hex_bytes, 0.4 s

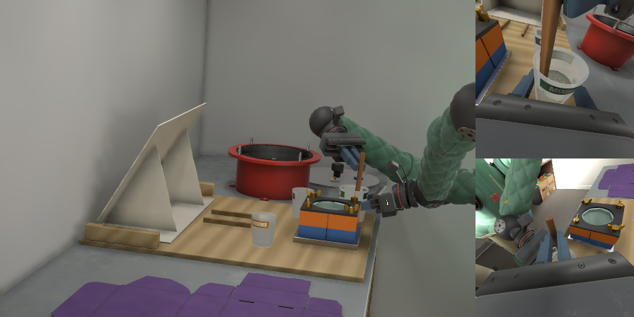R 336 415 1979, 35 37 -86, -93 -1 -38, 11. L 328 525 1994, -89 32 31, 33 0 94, 67. Base. Camera 576, 1 21 98, 100 -7 0

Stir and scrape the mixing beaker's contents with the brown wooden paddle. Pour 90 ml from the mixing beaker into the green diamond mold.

71B7E6527800800800FF98008008008008008006B0800800800
